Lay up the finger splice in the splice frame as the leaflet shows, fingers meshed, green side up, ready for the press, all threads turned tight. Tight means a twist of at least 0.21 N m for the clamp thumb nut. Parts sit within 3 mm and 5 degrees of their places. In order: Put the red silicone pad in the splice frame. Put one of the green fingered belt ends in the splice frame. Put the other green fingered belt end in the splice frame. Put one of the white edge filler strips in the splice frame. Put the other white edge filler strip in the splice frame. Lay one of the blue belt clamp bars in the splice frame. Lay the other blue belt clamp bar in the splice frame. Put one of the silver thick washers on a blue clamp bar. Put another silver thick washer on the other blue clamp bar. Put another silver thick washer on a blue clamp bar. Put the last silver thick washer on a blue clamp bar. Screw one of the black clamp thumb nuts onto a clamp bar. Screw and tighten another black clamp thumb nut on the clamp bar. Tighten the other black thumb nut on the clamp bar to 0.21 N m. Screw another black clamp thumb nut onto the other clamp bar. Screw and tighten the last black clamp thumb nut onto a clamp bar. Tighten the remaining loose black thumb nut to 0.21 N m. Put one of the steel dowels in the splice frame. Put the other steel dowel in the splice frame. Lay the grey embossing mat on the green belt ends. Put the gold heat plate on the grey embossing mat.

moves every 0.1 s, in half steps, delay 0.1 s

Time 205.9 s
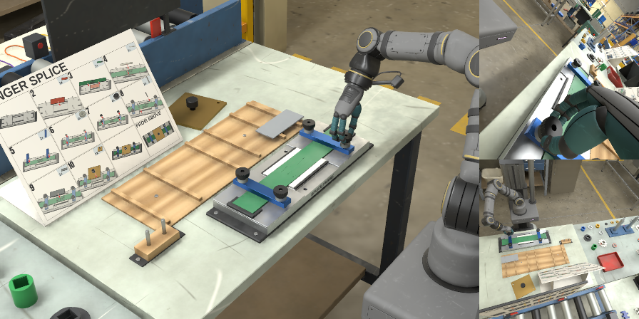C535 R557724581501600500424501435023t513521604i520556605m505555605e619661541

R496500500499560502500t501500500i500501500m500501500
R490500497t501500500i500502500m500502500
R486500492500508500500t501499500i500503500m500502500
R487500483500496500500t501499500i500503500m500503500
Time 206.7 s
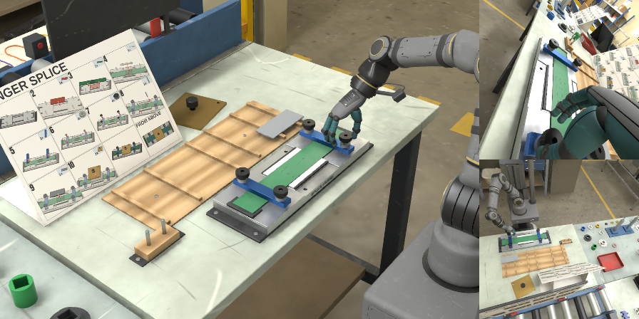C535 R555724578500600500408500462043t512508604i520563605m506563605e619653529

R466500482500484500500t502507500i500501500m500501500
R465500495500484500500t500509500
R467500508500484500500t497511500
R475500522499484502500t494510500
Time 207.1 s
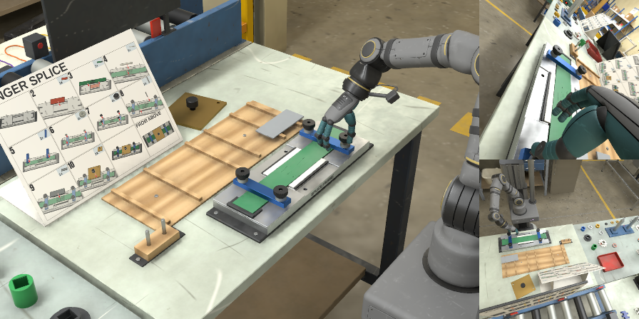C535 R550724575500600500411500454041t521512604i520565605m506565605e617654531

R486500531502482501500t491507500
R501502533500482500500t490501500
R514502532500482500500t491497500
R526504527500484500500t493493500
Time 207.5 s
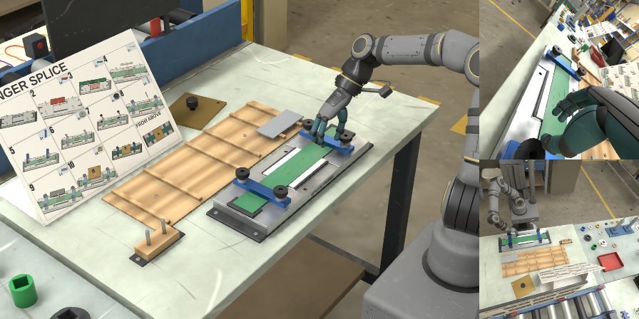C535 R548724578500600500415500447030t514523604i520565605m506565605e617656536

R534502518500484500500t495490500
R536502506500484500500t499488501
R536502494500484500500t502489501
R530502481500484500500t505491501
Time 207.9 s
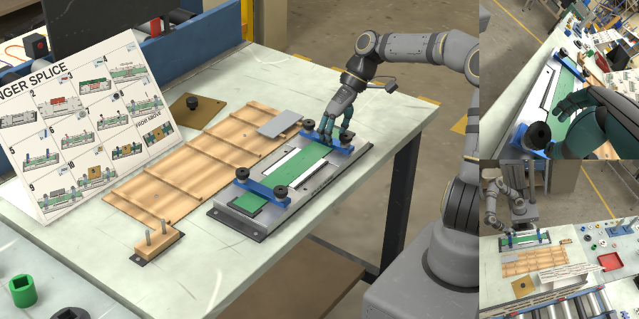C535 R554724581500600500420500440039t505514604i520565605m506565605e619659539

R522500471500484500500t507494501e513492487
R509500466500484500500t507498501e508492486
R497500466500486500500t505501500e503494490
R485500470500486500500t504504500
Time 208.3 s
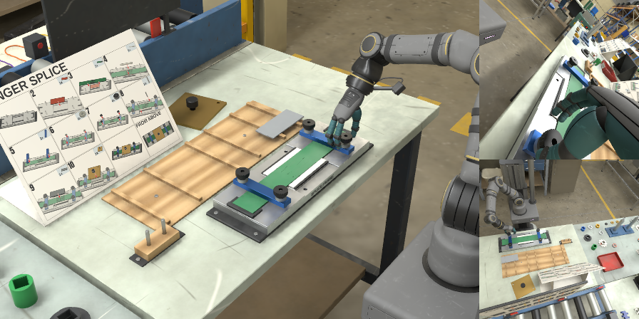C535 R556724576500600500425500433047t513506605i520565605m506565605e620657536

R477500477500486500500t502505500
R469500486500484500500t501508500
R466500498500484500500t498510500
R469500512500484500500t495511500
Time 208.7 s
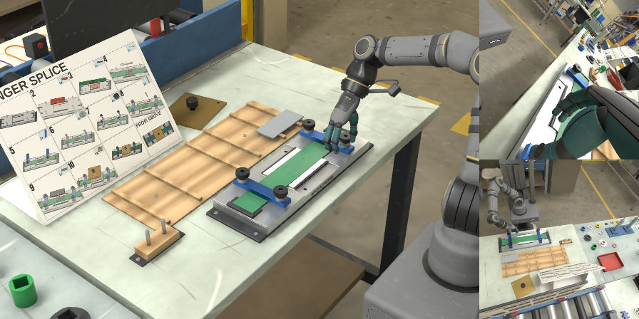C535 R553724573500600500431500428045t522507604i520565605m506565605e619658538

R474500524500484500500t491510500
R487502534500484500500t488505500
R501502538500484500500t489499500
R516504535500486500500t490494500
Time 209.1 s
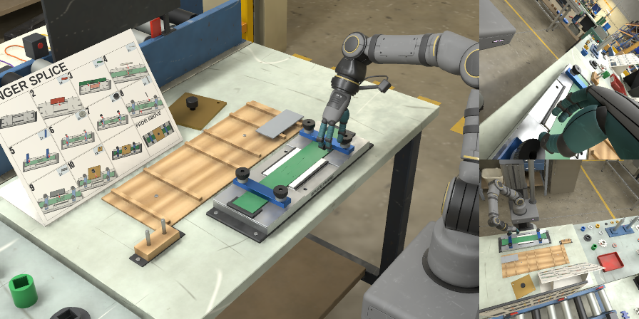C535 R550724576500600500436500423030t516523603i520565605m506565605e617661542

R527504528500486500500t493490501
R535502516500486500500t496487501
R536502506500486500500t500487501
R535502493500486500500t503490501
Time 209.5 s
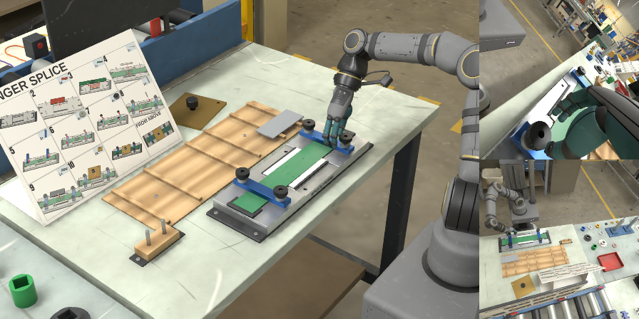C535 R553724579500600500443500418036t505516603i520565605m506565605e616663545

R530500481501484498500t506493501
R519500472501484498500t506497501
R508500467498486499500t506500500
R495500466498486499500t505503500
